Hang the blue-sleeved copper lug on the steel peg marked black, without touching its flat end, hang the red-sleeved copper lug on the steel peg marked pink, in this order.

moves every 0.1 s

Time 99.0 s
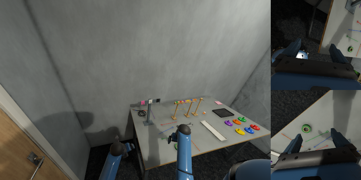C530 R577690357503598518402499518094e553660275 L480689344518588543590468528094e447661245

B525522476
B527523475
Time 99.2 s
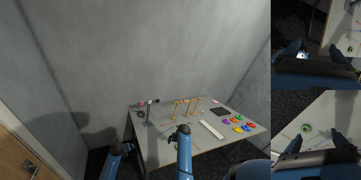C530 R577690357503598518402499518094e552660275 L480689344518589543590468528094e446661247

B529525474
B531526472
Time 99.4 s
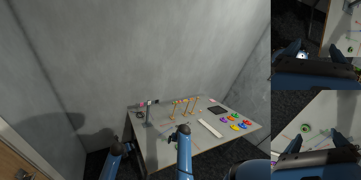C530 R577690357503598518402499518094e554660275 L480689344518589543590468528094e448661245

B532527470
B533528469
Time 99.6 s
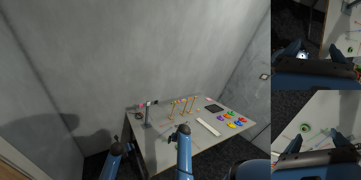C530 R577690357503598518402499518094e554660275 L480689344518588543590468528094e448661245

B534529469
R500500500 B536530468
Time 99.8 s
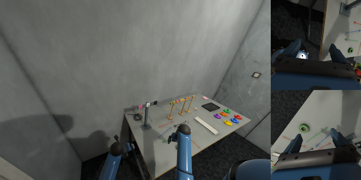C530 R577690357503598518402499518094e554660275 L480689344518589543590468528094e448661245

B537531466
B538533465
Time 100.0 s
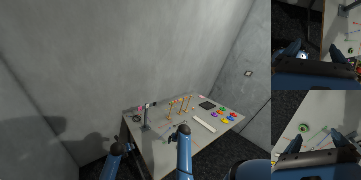C530 R577690357503598518402499518094e554660275 L480689344518589543590468528094e448661244

B539533465
B540533464
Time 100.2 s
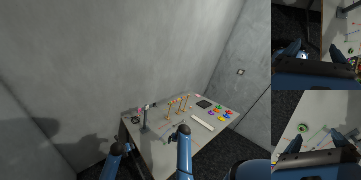C530 R578690357503598518402499518094e554660275 L480689344518588543590468528094e448661244

B541534463
B541535462
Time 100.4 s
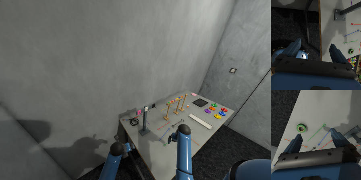C530 R577690357503598518402499518094e554660275 L480689344518589543590468528094e448661244

B541534462
B541534462
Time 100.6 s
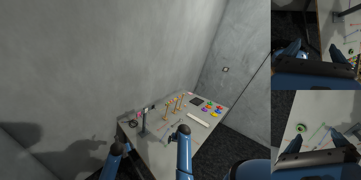C530 R578690357503598518402499518094e554660274 L480689344518589543590468528094e449661244

B542535462
B541535463
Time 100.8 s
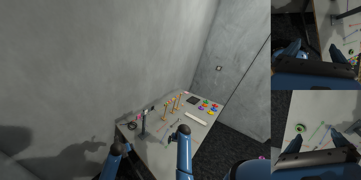C530 R577690357503598518402499518094e554660275 L480689344518589543590468528094e448661244

B541535463
B541534463
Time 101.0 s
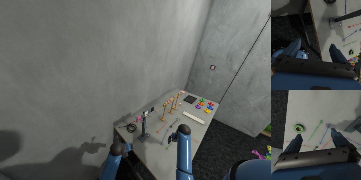C530 R578690357503598518402499518094e554660274 L480689344518589543590468528094e449661244

B541534463
B540534463
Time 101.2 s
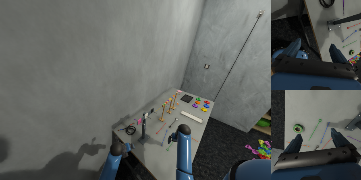C530 R578690357503598518402499518094e553660275 L480689344518589543590468528094e447661247

B540533464
B539532465
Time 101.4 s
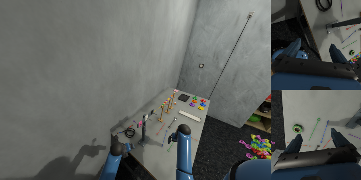C530 R578690357503598518402499518094e554660274 L480689344518589543590468528094e448661244

B538532465
B537532466
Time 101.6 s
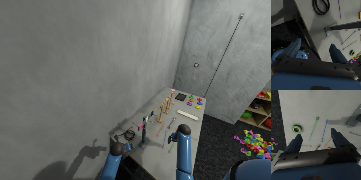C530 R577690357503598518402499518094e554660274 L480689344518589543590468528094e448661244

B536530467
B534529469
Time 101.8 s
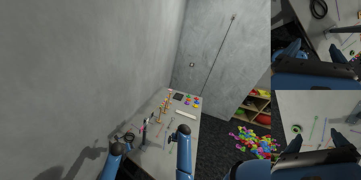C530 R578690357503598518402500518094e554660274 L480689344519589543590467528094e448661244

B533528470
B532527471
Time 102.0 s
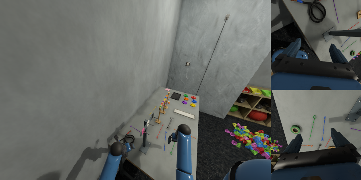C530 R578690357503598518402499518094e554660275 L480689344519589543590468528094e448661245

B530525472
B528524474
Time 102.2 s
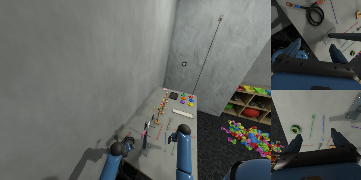C530 R578690357503598518402500518094e554660274 L480689344519589543590468528094e448661245

B526523476
B525522477
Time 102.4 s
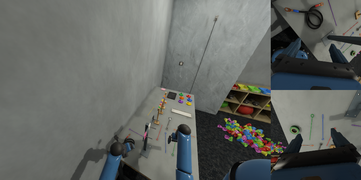C530 R577690357503598518402499518094e554660275 L480689344518589543590468528094e448661245

B523520478
B521518480
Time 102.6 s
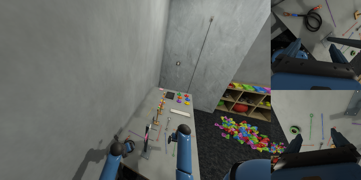C530 R578690357503598518402499518094e553660275 L480689344519589543590468528094e447661247

B519517483
B517515485
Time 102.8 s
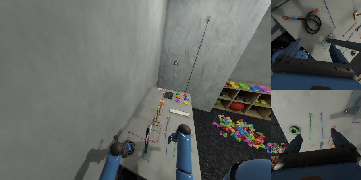C530 R578690357503598518402499518094e553660275 L480689344518589543590468528094e446661246

B515513486
B513511488
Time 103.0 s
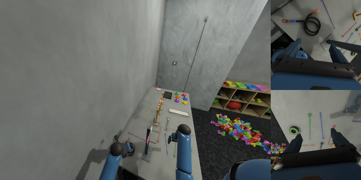C530 R578690357503598518402500518094e553660275 L480689344519589543590468528094e447661246

B511509490
B508507492
